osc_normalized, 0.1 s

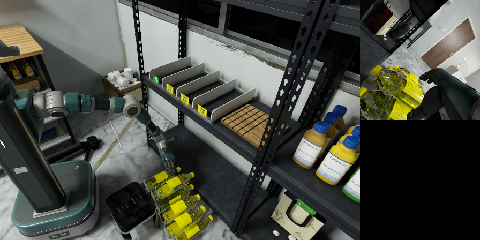R -50 -667 242, -48 6 -87, -85 -27 45, 90, tips 15 -6 124, 21 97 127, 4 101 125, -13 100 121, -28 100 105. Base. Camera -889 -469 1360, 74 -22 -64, -27 -96 1

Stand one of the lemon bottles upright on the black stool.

[-0.037, -0.006, -0.027, 0.010, 0.011, 0.009, -0.88, 0.000, 0.000, 0.000, 0.000, 0.000, 0.000, 0.000, 0.000, 0.000, 0.000, 0.000, 0.000, 0.000, 0.000, 0.000, 0.000, 0.000, 0.000]
